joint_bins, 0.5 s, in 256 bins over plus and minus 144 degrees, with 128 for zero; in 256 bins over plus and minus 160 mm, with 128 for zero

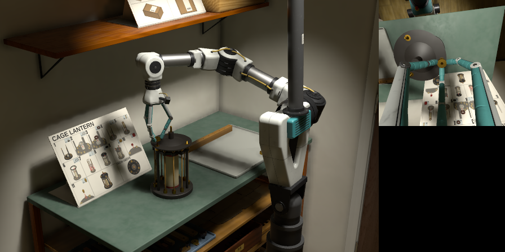R joints 113 3 -93 68 -70 95 -166, 514 149 254, -5 1 -100, 62 78 -3, 18, tips 0 -18 198, 16 9 199, -9 5 199. Torso joints 299. Base. Camera -777 1592 1108, 57 -73 -38, -79 -61 0

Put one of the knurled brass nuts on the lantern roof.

126 128 128 128 128 127 126 5 127 128 128 127 127 128 128 129 129 128 128 128 128
